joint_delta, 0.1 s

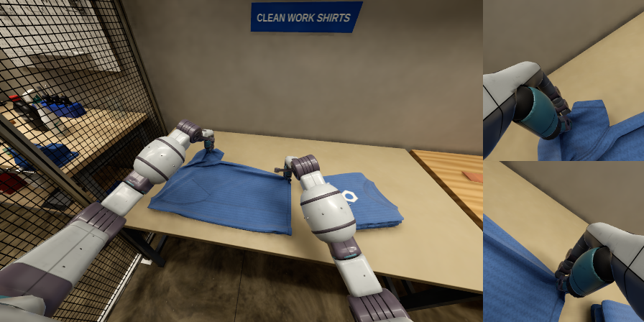R joints 45 16 -24 98 6 -73 26, 796 -120 54, 14 0 -99, 99 1 14, 0, tips 21 48 154, 30 64 155, 5 61 153. L joints 58 35 -29 85 29 -64 24, 880 323 108, 14 1 -99, -99 -1 -14, 0, tips 22 -45 153, 29 -65 155, 8 -62 155. Torso joints 505. Base. Head 10 42. Camera 181 15 681, 73 13 -67, 17 -98 0

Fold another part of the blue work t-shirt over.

R483506501527484514508500t505536484i499476489m501492496 L470524516564490497523500t503467485i500522490m499511494 B500500500
